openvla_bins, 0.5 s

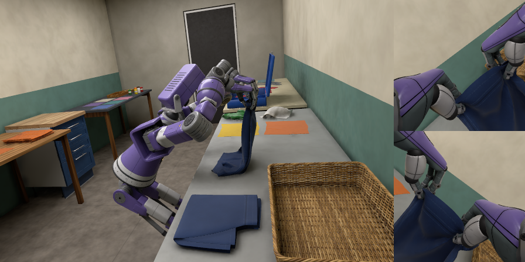R 250 -116 1315, 38 87 31, 92 -38 -7, 0, tips 15 39 125, 21 55 127, 4 52 126, -12 47 122. L 281 -169 1427, 33 94 12, -82 23 52, 0, tips 15 -40 123, 19 -54 125, 5 -53 125, -13 -48 122. Base. Camera 608, -12 -95 -28

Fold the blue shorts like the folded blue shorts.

157 151 131 130 126 133 0 128 128 128 128 128 128 128 128 128 128 128 128 158 152 130 129 127 131 0 128 128 128 128 128 128 128 128 128 128 128 128 128 128 128
